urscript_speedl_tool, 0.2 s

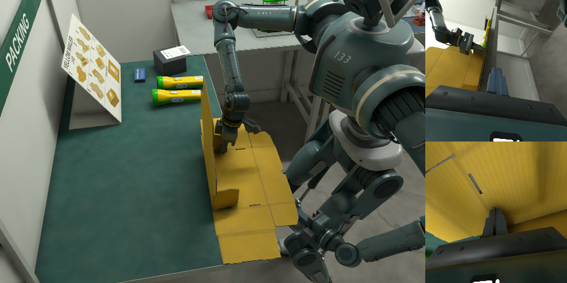R 28 920 967, -22 98 1, -4 0 -100, 2. L 242 966 742, -61 6 79, 4 100 -5, 0. Base. Camera 1737, 0 67 74, 100 1 0

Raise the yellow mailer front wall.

speedl(in_tool([0.000, 0.000, 0.000, 0.00, 0.00, 0.00]), a=5) # right
rq_move(255) # right
speedl(in_tool([-0.012, -0.171, 0.034, -0.17, 0.03, -0.02]), a=5) # left
rq_move(255) # left
set_base([0.000, 0.000, 0.00])
